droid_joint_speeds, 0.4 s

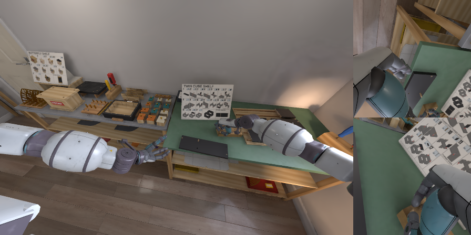R joints 66 48 -77 82 80 -34 -17, 744 -223 34, 3 4 -100, 71 70 5, 4, tips 24 41 133, 26 76 136, 9 54 93. L joints 85 66 -126 131 -20 -31 -91, 498 145 144, 74 -67 0, 0 0 100, 119, tips 22 13 152, 30 -129 154, 5 -130 154. Torso joints 551. Base. Camera 132 14 753, 70 12 -71, 17 -99 0

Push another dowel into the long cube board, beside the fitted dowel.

[-0.01, -0.01, 0.00, -0.02, 0.00, 0.01, -0.01, 0.97, 0.000, 0.000, 0.000, 0.000, 0.000, 0.000, 0.000, 0.000, 0.000, 0.00, 0.00, 0.00, 0.00, 0.00, 0.00, 0.00, 0.00, 0.000, 0.000, 0.000, 0.000, 0.000, 0.000, 0.000, 0.000, 0.000, 0.000, 0.000, 0.000, 0.000]
